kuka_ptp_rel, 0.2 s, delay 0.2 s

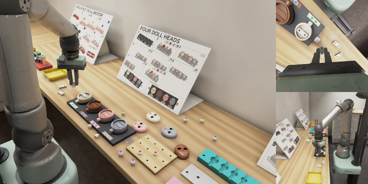R joints -26 -2 14 125 1 56 -7, 304 225 68, 0 1 -100, -73 69 0, 14. Torso joints 325. Base. Camera -98 -594 558, 60 61 -52, 73 -68 5

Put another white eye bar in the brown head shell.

PTP_REL {A1 -0.86, A2 -4.09, A3 -8.24, A4 3.43, A5 -1.08, A6 0.50, A7 -21.33}
GRIP(11.8)
